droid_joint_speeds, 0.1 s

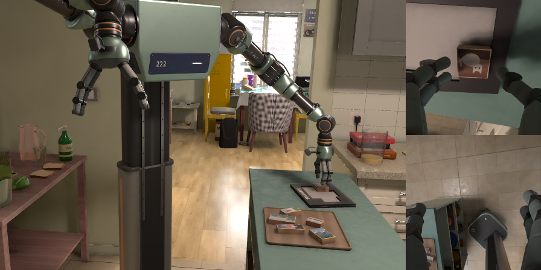R joints -1 114 135 -93 65 4, 418 -373 473, 31 -12 -94, -67 -73 -13, 126, tips 0 -75 146, 12 74 147, -12 74 147. L joints -29 60 64 76 -51 -59, 223 656 58, 1 0 -100, -87 50 -1, 61, tips 0 40 145, 12 -38 146, -12 -38 146. Torso joints 921. Base. Camera 1240 -736 619, -78 58 -23, 59 80 3

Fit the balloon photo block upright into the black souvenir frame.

[-0.01, 0.01, 0.00, 0.00, -0.01, 0.00, 0.00, 0.000, 0.000, 0.000, 0.000, 0.000, 0.000, 0.000, 0.000, 0.000, -0.19, 0.06, 0.23, -0.11, 0.18, 0.18, 0.48, 0.000, 0.043, 0.000, 0.000, -0.043, 0.000, 0.000, -0.043, 0.000, 0.001, 0.000, 0.000, 0.00]
